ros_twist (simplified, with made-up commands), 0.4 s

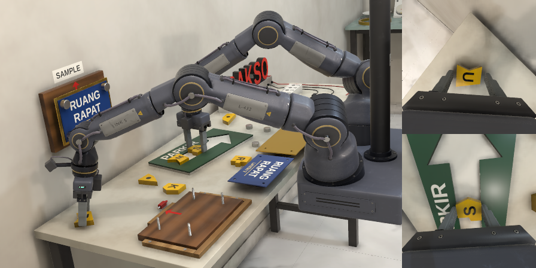R 575 -1 28, 0 0 -100, -98 17 0, 54. L 640 500 21, 16 11 -98, 58 -81 0, 71. Base. Camera -345 1438 682, 50 -80 -34, -86 -49 -11

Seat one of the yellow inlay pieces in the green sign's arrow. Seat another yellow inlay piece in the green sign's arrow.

right_twist: {linear: {x: 0.000, y: 0.000, z: 0.000}, angular: {x: 0.00, y: 0.00, z: 0.00}}
right_gripper: {position: 0.064}
left_twist: {linear: {x: 0.002, y: 0.001, z: 0.002}, angular: {x: 0.01, y: 0.00, z: 0.00}}
left_gripper: {position: 0.045}
cmd_vel: {linear: {x: 0.000, y: 0.000}, angular: {z: 0.000}}
